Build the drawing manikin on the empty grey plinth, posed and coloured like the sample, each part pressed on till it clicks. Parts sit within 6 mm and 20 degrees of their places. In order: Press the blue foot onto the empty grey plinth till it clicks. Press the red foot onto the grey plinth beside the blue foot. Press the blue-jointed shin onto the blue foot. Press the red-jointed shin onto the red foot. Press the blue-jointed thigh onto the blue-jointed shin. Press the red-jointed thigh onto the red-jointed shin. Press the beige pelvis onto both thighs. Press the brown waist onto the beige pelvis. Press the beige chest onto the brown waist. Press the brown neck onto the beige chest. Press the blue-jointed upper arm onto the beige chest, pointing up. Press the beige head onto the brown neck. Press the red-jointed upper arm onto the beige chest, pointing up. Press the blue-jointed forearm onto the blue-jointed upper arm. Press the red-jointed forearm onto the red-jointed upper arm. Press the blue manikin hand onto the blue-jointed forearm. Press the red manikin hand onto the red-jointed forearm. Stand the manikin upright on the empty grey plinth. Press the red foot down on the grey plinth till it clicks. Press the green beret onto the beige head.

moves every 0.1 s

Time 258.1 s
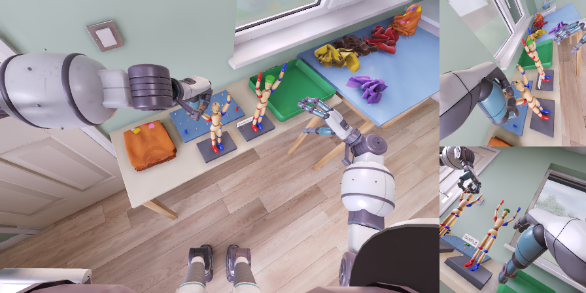C562 R595652363435550557462414533119t521486652i530630654m506630654e601647224 L489619346507599509458511410001t524458633i527430635m509444579e360559298

L500507500
L500500500
hold
hold
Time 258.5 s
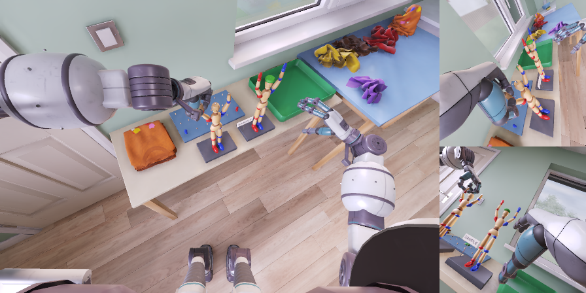C562 R595652362435550557462414533119t521486652i530630654m506630654e601647223 L489619346507599509458511410001t524458633i527430635m509444579e360559298

Lt502491496i501507497
hold
hold
hold
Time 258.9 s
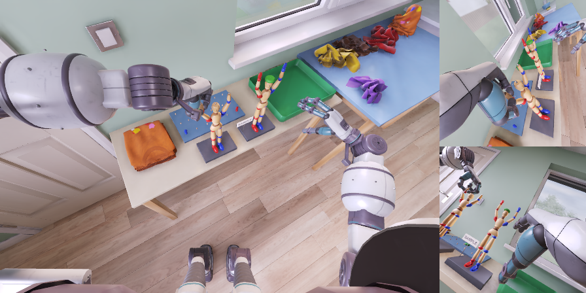C562 R595652363435550557462414533119t521486652i530630654m506630654e601647224 L489619346507599509458511410001t524458633i527430635m509444579e360559298

L500497500
L500494500
L498492502497500502500
L496493503495500504500
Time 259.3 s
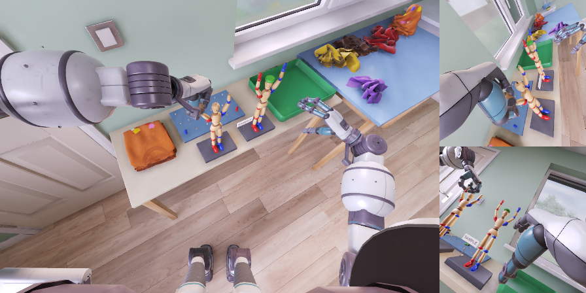C562 R595651362435550557462414533119t521486652i530630654m506630654e601647223 L489617346506599508458510410000t525458633i527430635m509444579e360558298

L495494503494500504500
L494496503495500504500
R500500500 L496498502496500503500
hold
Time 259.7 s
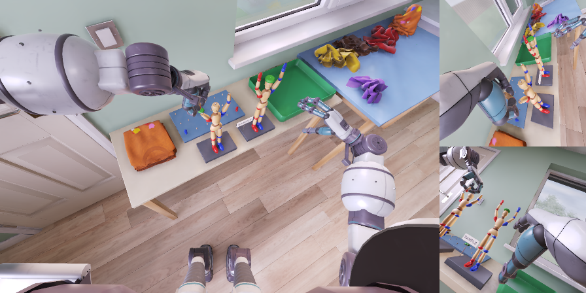C562 R595652362435550557462414533119t521486652i530630654m506630654e601647223 L487615347501600501457501410000t525458633i527430635m509444579e361554300

hold
hold
hold
L500500500501500499500
L502501499502500499500
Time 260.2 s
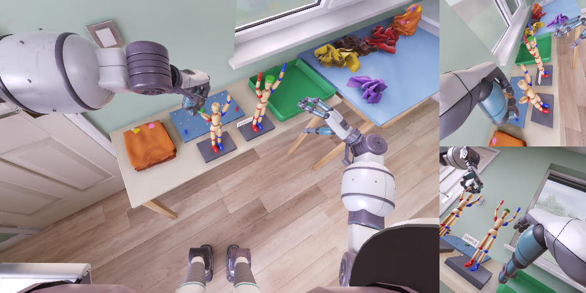C562 R595651362435550557462414533119t521486652i530630654m506630654e601647223 L487615347502600501457502410000t525458633i527430635m509444579e361554300

L503502498503500498500
L505503498504500497500
L504503498505500497500
L503504498505500497500
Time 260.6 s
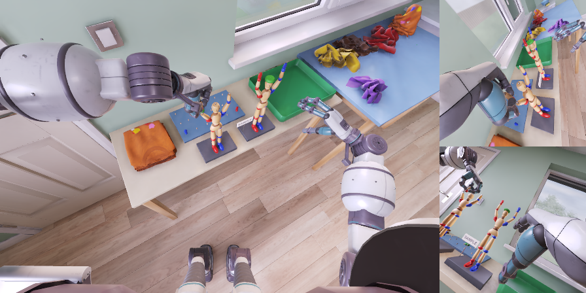C562 R595651362435550557462414533119t521486652i530630654m506630654e601647223 L489616347505600507457508410000t525458633i527430635m509444579e361557299

L502504499
L501504500
L501504500
L500504500
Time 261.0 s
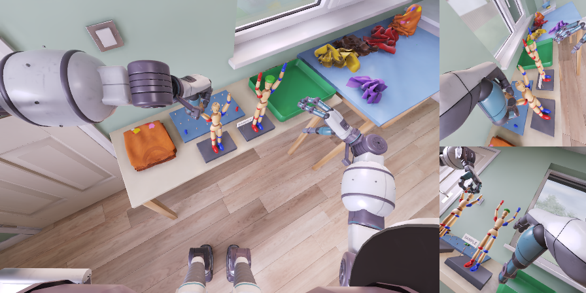C562 R595651363435550557462414533119t521486652i530630654m506630654e601647224 L489618347506599509458510410000t525458633i527430635m509444579e360559298

L500503500
L500503500
L500504500
L500504500e500499500
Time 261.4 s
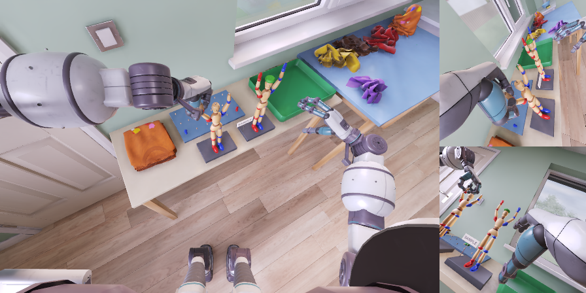C562 R595651363435550557462414533119t521486652i530630654m506630654e602647224 L489619347506599509458510410000t525458633i527430635m509444579e361560298

L500505500e500499500
L500507501
L500500501
R500500501
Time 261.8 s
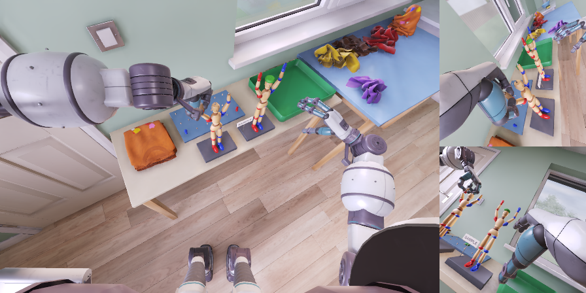C562 R595652363435550557462414533119t521486652i530630654m506630654e601647224 L489619347506599508458510410001t525458633i527430635m509444579e361559298

hold
hold
hold
hold
L500497500
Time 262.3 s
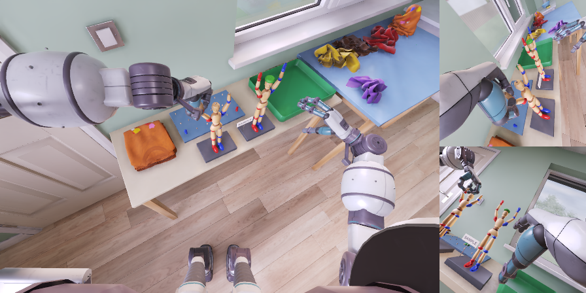C562 R595651363435550557462414533119t521486652i530630654m506630654e601647224 L489619347506599508458510410001t525458633i527430635m509444579e361559298

L500494500
L498492501498500502500t501493497i501506497
L496493501495500503500t501494498i501505498
L495494501494500504500
